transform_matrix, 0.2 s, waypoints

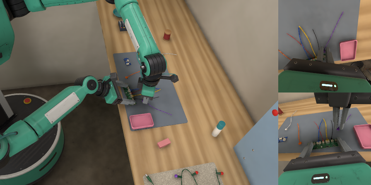R 613 292 16, 52 66 -54, 78 -62 0, 85. L 694 298 33, -1 -1 -100, 39 -92 1, 9. Camera 921 -279 870, -25 56 -79, 84 53 10
right matrix: 0.332 0.785 0.523 0.613 0.420 -0.620 0.663 0.292 0.844 -0.001 -0.536 0.016; gripper: 0.085
left matrix: 0.920 0.393 -0.009 0.694 0.393 -0.920 -0.014 0.298 -0.014 0.010 -1.000 0.033; gripper: 0.009

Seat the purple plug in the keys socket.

right matrix: 0.344 0.782 0.519 0.614 0.429 -0.623 0.654 0.292 0.835 -0.002 -0.550 0.007
left matrix: 0.844 0.536 -0.018 0.689 0.536 -0.844 -0.013 0.327 -0.022 0.001 -1.000 0.033; gripper: 0.007
